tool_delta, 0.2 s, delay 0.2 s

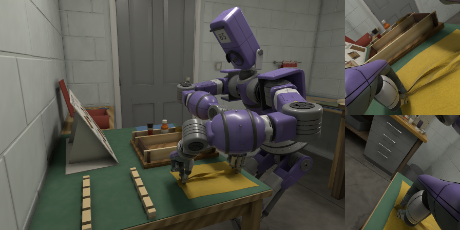R 235 382 720, 0 100 0, 35 0 -94, 0, tips 15 39 122, 17 53 123, 6 45 63, -10 43 56. L 39 382 652, 0 100 1, 35 1 -94, 0, tips 14 -39 122, 17 -54 123, 6 -45 63, -10 -43 56. Base. Camera 395, 0 23 97, 100 -1 0

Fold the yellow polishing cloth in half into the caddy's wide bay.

R498499501500500500500t503522491i504480490m500500500r500500500 L500502502500500500500t504478491i504521490m500500500r500501501
